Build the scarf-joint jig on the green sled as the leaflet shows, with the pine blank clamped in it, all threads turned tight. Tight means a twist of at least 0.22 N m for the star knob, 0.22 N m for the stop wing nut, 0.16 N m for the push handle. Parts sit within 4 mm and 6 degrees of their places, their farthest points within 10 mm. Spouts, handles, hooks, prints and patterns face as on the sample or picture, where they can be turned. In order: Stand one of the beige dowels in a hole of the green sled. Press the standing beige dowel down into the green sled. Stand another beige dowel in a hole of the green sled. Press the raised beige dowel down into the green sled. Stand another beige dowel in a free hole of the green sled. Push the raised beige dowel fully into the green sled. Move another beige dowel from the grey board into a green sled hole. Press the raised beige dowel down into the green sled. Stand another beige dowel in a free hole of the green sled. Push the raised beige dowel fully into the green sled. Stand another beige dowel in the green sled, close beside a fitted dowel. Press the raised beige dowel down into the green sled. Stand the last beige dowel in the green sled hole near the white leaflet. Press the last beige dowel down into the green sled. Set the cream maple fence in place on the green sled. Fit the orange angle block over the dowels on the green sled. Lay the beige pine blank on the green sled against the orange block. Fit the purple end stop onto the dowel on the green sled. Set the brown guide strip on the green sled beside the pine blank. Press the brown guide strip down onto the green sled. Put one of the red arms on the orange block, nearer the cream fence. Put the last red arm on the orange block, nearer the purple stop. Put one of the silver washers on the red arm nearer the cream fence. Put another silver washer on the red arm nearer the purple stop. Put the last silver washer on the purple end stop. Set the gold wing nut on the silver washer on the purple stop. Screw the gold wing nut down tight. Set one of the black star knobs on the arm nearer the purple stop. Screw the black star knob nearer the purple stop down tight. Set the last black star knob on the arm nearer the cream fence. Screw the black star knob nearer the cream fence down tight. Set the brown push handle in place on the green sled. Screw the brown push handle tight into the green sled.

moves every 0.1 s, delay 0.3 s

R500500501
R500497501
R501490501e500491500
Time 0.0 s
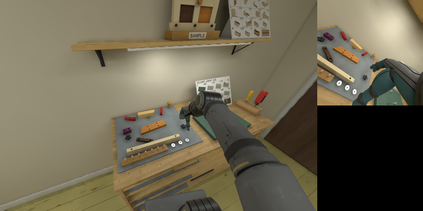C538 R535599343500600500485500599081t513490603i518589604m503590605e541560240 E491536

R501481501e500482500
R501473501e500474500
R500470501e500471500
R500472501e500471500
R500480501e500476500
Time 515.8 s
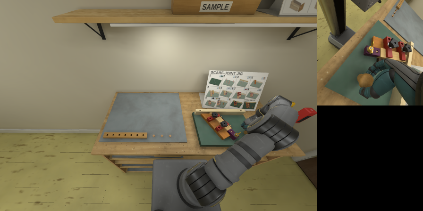C551 R647653327548587484418550527034t512515604i520561605m505561605e588579284 E500549

R507501503500580500500t503518496i499492498m500492498
R508501501501581500500t503520495i499492498
R508500500500581499500
R507500498500581499500t503519496
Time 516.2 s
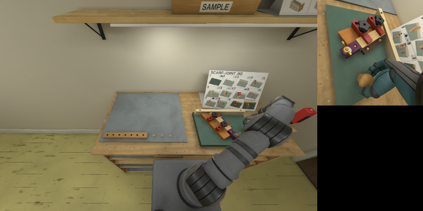C551 R648653328521587454464550579033t512515605i520560605m505561605e588581286 E500549

R506501496500580499500
R505501494500580500500
R504501493500580500500
R503501492500581500500e484495512
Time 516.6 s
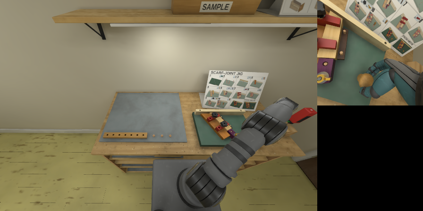C551 R648653328478586455538550578033t512515604i521561605m506561605e586581288 E500549

R501501492500581499500
R499500491499581499500
R497500492499581500500
R495501492499581500500
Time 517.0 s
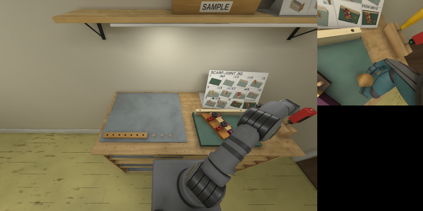C551 R649653327451586488584550522033t513515604i521561605m506561605e583579291 E500549

R494501493499580500500
R493501495499580500500
R492501496499580500500
R492501498499581500500
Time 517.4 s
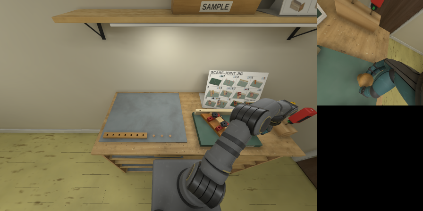C551 R648653326460587530570550449033t513515605i521561605m506561605e577578295 E500549

R492501500499581500500
R493501502499574500500
R495500503500564500500
R497501503500545500500
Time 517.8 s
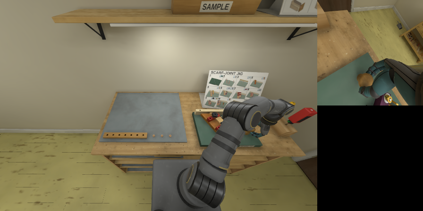C551 R648653326497587550506550414033t513515605i521561605m506560605e573579299 E500549

R498501502500526501500
hold
hold
R500501501500501500500
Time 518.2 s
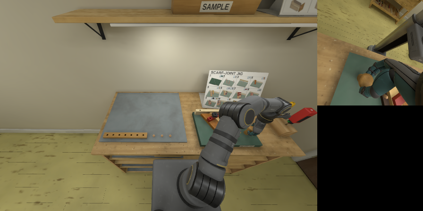C551 R647653326528587541452550428033t513515605i521561605m506560605e572582302 E500549

hold
hold
R500500501500499500500t501513498i499494499m500495498
R500500500500496500500t500503500i500499500m500499500
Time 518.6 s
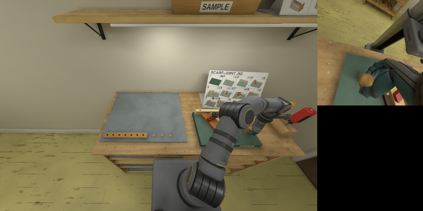C551 R647653326530587539447550431033t513515605i521561605m506560605e572583303 E500549

R500501499500486500500t500499500i500501500m500501500
R501501498500466500500t500499500i500501500m500501500
R503500497500446500500t500498500i500502500m500502500
R505500497500431500500t500498500i500503500m500503500
R506499498500425500500t500497500i500505500m500505500
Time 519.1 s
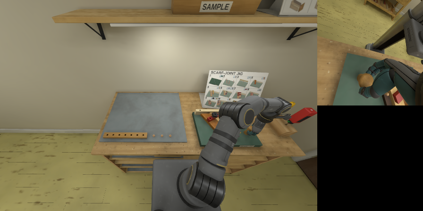C551 R647653326529587541450550430035t513514605i521562605m506561605e572582302 E500549

R507500500500423500500
R507499502500422500500t500499500i499503500m500503500
R507499504500422500500t500501500
R506499505500422500500
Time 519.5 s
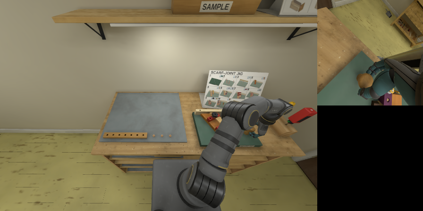C551 R647653326499587550502550413041t513511605i521565605m506564605e573580300 E500549

R505500506500423500500
R503500506500423500500
R502500507500423500500
R500499507501422500500
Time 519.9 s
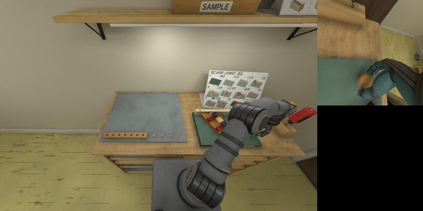C551 R648653326462587532566550444044t513511605i520567605m506567605e577578296 E500549

R499499507501422500500
R497500507501422500500
R496500506500423500500
R495500506500423500500
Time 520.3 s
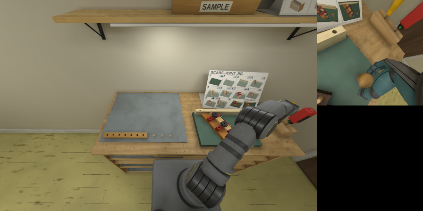C551 R649653327450586493586550512044t513511605i520567605m506567605e581579292 E500549

R494499504500423500500
R493499503501422500500
R493499501501422500500
R492500500500422500500
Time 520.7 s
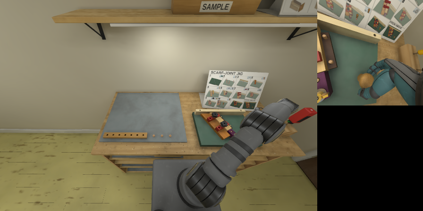C551 R648653327472586458548550572044t513511605i520567605m506567605e585581289 E500549

R493500499500423500500
R493500497500423500500
R495499496500423500500
R496499494500425500500
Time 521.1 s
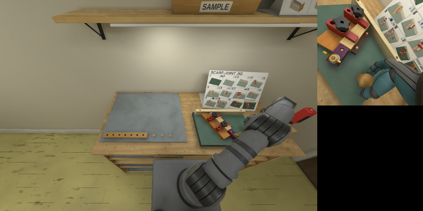C551 R648653328513587452478550584044t513511605i520567605m506567605e587581287 E500549

R498499494500431500500
R500500495500443501500
R500500497500463501500
hold
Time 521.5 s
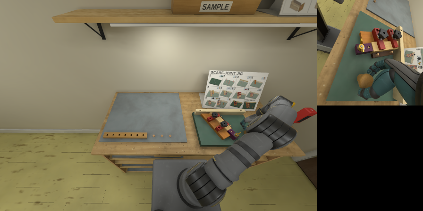C551 R647653327544587477423550540044t513511605i520567605m506567605e588580284 E500549

R500500500499493500500
hold
hold
hold
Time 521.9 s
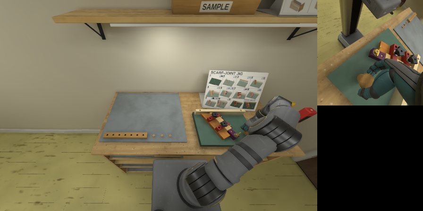C551 R647653327549587502413549498044t513511605i520567605m506567605e588579282 E500549

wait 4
Rt500501500m500499500
R500500500500501500500t500505500i500495500m500495500
R500500500500502500500
R499500501500505500500t500505500i500495500m500495500
R499500501500508500500t500499500i500495500m500495500
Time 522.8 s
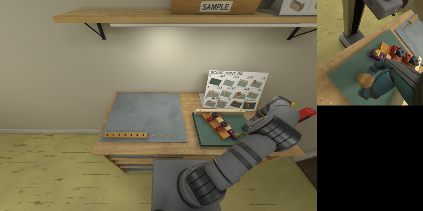C551 R647653327549587502413549496044t513511605i520567605m506567605e588579283 E500549

R499500502500516500500i500495500m500499500
R499500503500527500500t500501500i500501500m500499500
R500499505500543499500t501510499i500499500m500497499
R501499507500559499500t501517497i499496499m499493498
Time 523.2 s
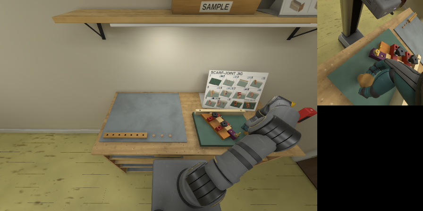C551 R647653327549587500413549500036t513513605i520562605m506562606e588579283 E500549

R503500507500571499500t502521495i499491498m499492497
R504500506500577500500
R506500505501579500500i499491498m500491497
R507500504501580500500
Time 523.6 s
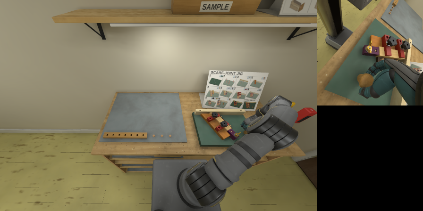C551 R647653327546587481420550533035t512514605i520561605m506561605e588580284 E500549

R507500502500580499500t503519496
R507500500500580500500
R507500498500580500500
R507500497500581500500
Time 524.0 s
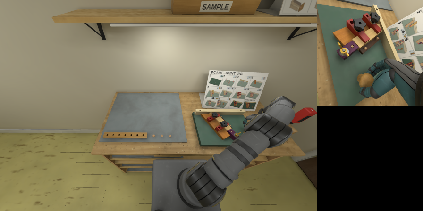C551 R648653328516587453471550582033t512515604i520561605m505561605e588582287 E500549

R506500495500581499500
R504500494499581499500e485494512
R503500493500580499500e483494513
R501500492500580500500
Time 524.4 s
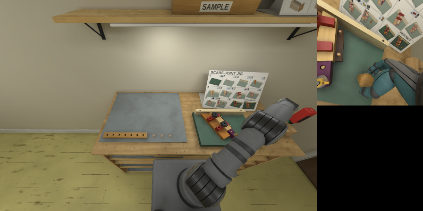C551 R648653328474587457544550575033t512515604i520561605m505560605e586581288 E500549

R499500492500580500500
R497500492499581500500
R496500493499581500500
R494500494499581500500
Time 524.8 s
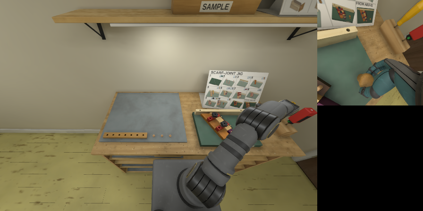C551 R649653327451587492586550514033t513515604i520561605m505560605e581579292 E500549

R493500495500580500500
R492500496500580500500
R492500498500580500500
R492500500499581500500
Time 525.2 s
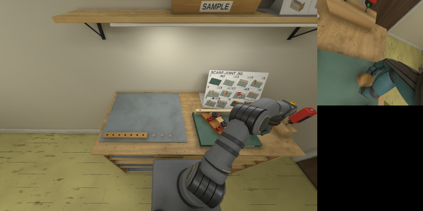C551 R648653326462587533566550443033t513515604i520561605m505560605e576578296 E500549

R493500502499575501500
R495500503500565501500
R497500503500547500500
R498500502500528500500
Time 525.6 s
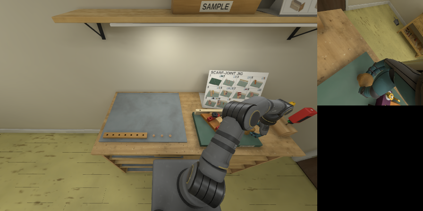C551 R647653326501587550499550413033t514515605i520561605m505560605e572580300 E500549

hold
hold
hold
hold
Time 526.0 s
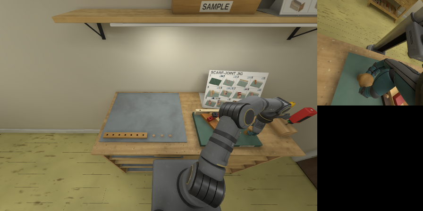C551 R647653326529587540450550429033t513515605i520561605m505560605e572583303 E500549

Rt501514498i499494499m500495499
R500500500500497500500t500504500i500498500m500498500
R500500499500489500500t500499500i500501500m500501500
R501500498500469500500t500499500i500501500m500501500
R503500497500448500500t500499500i500502500m500502500
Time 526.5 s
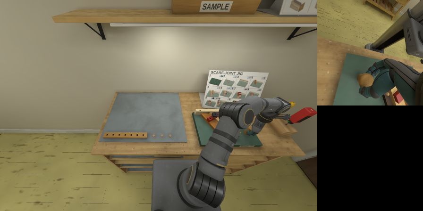C551 R647653326530587539447549431033t513515605i520561605m505560605e572583303 E500549

R505499497500432500500t500498500i500503500m500503500
R506499498500425500500t500497500i500504500m500504500
R507499500500423500500t500497500
R507499502500423500500t500499500i500503500m500503500
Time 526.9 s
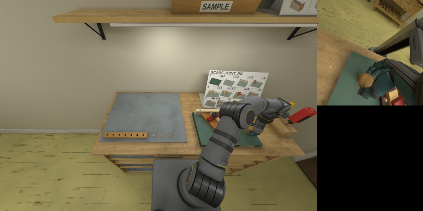C551 R647653326519587546466549420037t513512605i520562605m505561605e572582302 E500549

R507500504500422500500t500501500
R506499505500422500500m500502500
R505500505500422500500
R503499506500423500500t499501500
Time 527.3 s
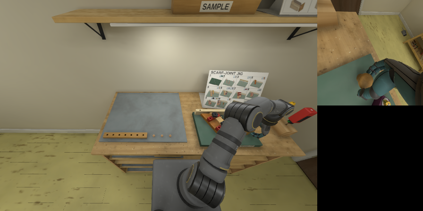C551 R648653326480587545535550421044t513509605i521566605m505565605e574579298 E500549

R502500507500423500500
R500499508501423500500
R499500507500422500500
R498500507501422500500
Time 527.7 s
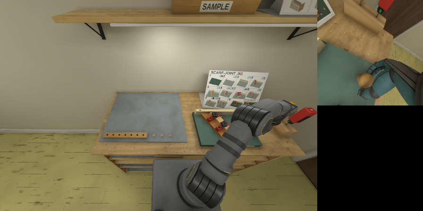C551 R649653326452587514583550474044t513511605i521567605m505567605e579578294 E500549

R496500506500422500500
R495499505500423500500
R494499504500423500500
R493499503500423500500
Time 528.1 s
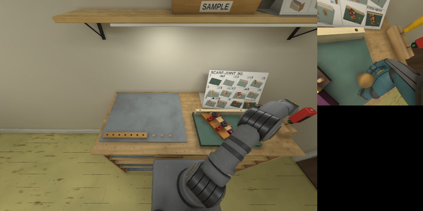C551 R649653327458587474574550545044t513511605i521567605m505567605e583580290 E500549

R493500501500422501500
R493500501500422501500
R493500499500422501500
R493500497500423500500
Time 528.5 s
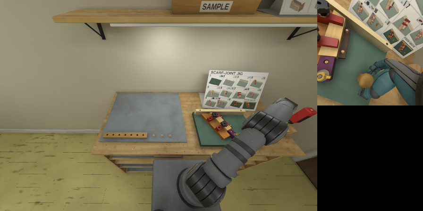C551 R648653328491587451516550585044t512511605i521567605m505567605e586581288 E500549

R494499495500423500500
R496499494500425500500
R498499495500431500500
R500500495500441500500
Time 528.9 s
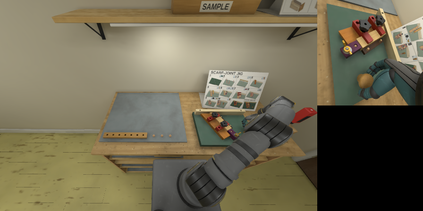C551 R647653328530587461447550569044t512511605i521567605m505567605e588581286 E500549

R500500497500461500500
R500500498500479500500
hold
hold
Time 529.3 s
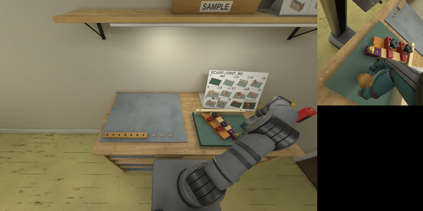C551 R647653327549587493414550512044t512511605i521567605m505567605e588579283 E500549

hold
hold
hold
hold
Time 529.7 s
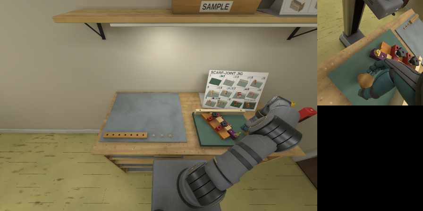C551 R647653327550587502413550497044t512511605i521567605m505567605e588579282 E500549

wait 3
Rt500505500i499495500m500495500
R500499501500502500500
R500499501500504500500t500505500i500495500m500495500
R499500501500508500500t500499500i500495500m500495500
R499500502500515500500t500501500i500499500m500499500
R499500503500526500500t501508498i499497499m500498499
R500500505500541500500t501517497i499495499m500496498
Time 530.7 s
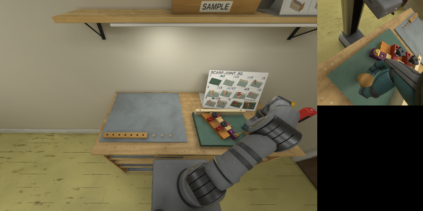C551 R647653327550587501413550499036t513514605i520563605m505563605e588579282 E500549

R501500506500557500500t502520496i499492499m500493498
R502500507500570500500m500493498
R504500507500577500500t503519496i499491498m500492498
R505500506500579500500i499492498
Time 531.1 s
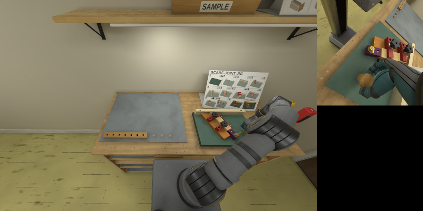C551 R647653327548587486417550524034t512515604i520561605m505561605e588579283 E500549

R506500504500580500500
R507500502500580500500
R507500500500581500500
R507500498500581499500
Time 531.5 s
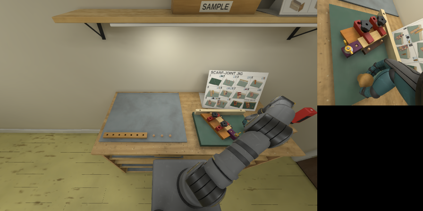C551 R648653328523587455461550577033t512515605i520561605m506561605e588581286 E500549

R507500497500581499500
R506500495500580499500
R505500494500580500500e486494511
R503500493500580500500e484494513
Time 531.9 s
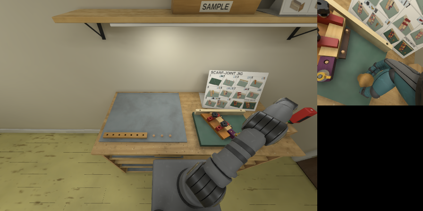C551 R648653328480587454534550580033t512515605i520561605m506561605e586581288 E500549

R501500492500581500500e483495514
R499500492500581499500e483495513
R498500492499581499500
R496500493499580500500
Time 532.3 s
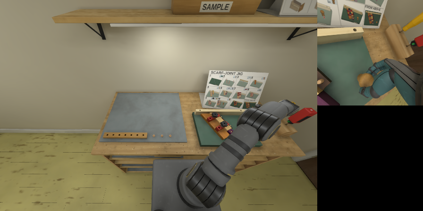C551 R649654327452586486583550525033t512515605i520561605m506561605e583580291 E500549

R495500494499580500500
R494500495500580500500
R492500496500581500500
R492500498500581500500
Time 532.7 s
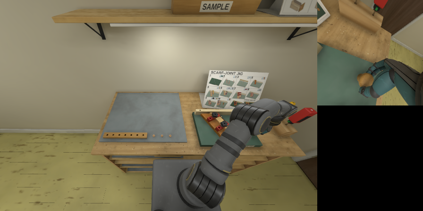C551 R648653326458587528572550452033t513515605i520561605m506561605e577578295 E500549

R492500500499581500500
R493500501499575501500
R495500503499566501500
R497500503500549500500
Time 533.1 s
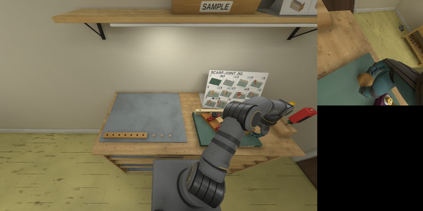C551 R647653326495586550510550414033t514515605i520561605m506560605e573579299 E500549

R498500502500530500500
hold
hold
hold
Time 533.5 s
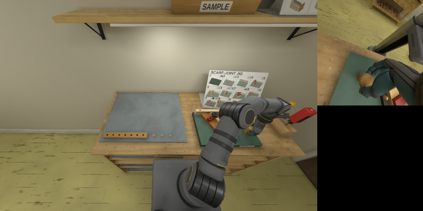C551 R647654326527587541453549427033t513515605i520561605m505561605e572582302 E500549

hold
Rt502515497i499494499m500495499
R500500500500497500500t501505500i500498500m500498500
R500500499500490500500t500499500i500501500m500501500
R501500498500470500500t500499500i500501500m500501500
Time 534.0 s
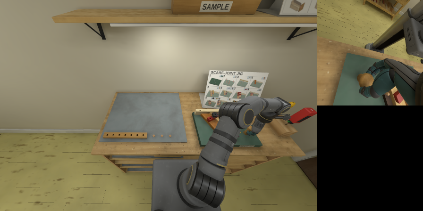C551 R647654326530587539447550431033t513515605i520561605m505561605e572583303 E500549

R503500497500449500500t500499500i500502500m500502500
R505500497500432500500t499498500i500503500m500503500
R506499498500424500500t500497500i500504500m500504500
R506499500500421500500t500497500
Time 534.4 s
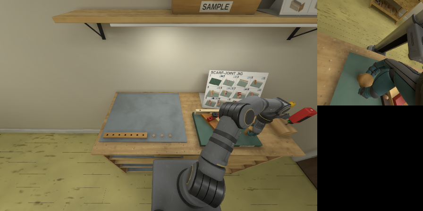C551 R647654326523587544459550423037t513513605i520562605m505562605e572582302 E500549

R507499501500421500500
R506500503500421500500t500500499m500501500
R506499505500421500500t500501500i500501500m500501500
R505499506500421500500m500501500
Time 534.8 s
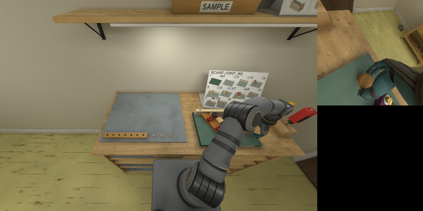C551 R648654326484587547527550418044t513510605i521566605m505566605e574579299 E500549

R504499507500421500500m500501500
R502500507500421500500t500501500
R500500508501421500500
R499500507500421500500
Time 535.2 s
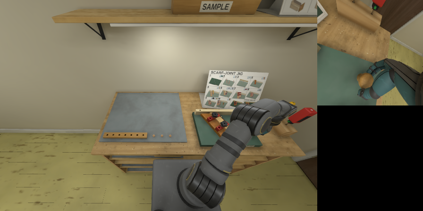C551 R648654326454587519580550467044t513510605i521567605m506567605e578578295 E500549

R497499507501420500500
R496499506500420500500
R495499506500421500500
R494500504500421500500
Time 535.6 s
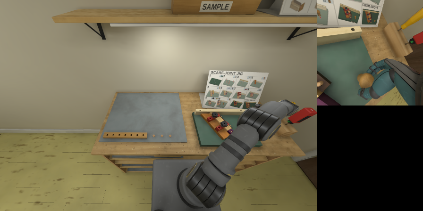C551 R649654327456587477577550539043t513511605i521567605m506567605e582579291 E500549

R493500503500421500500
R492500500500421501500
R493499499500422500500
R494499498500428501500
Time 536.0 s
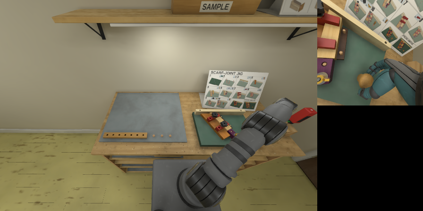C551 R648654328488587451521550584043t513511605i521567605m506567605e586581288 E500549

R496500496500438500500
R497500497500458500500
hold
hold
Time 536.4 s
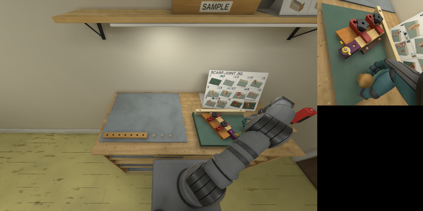C551 R647653328528587459452550572043t513511605i521567605m506567605e588581286 E500549

hold
hold
hold
hold
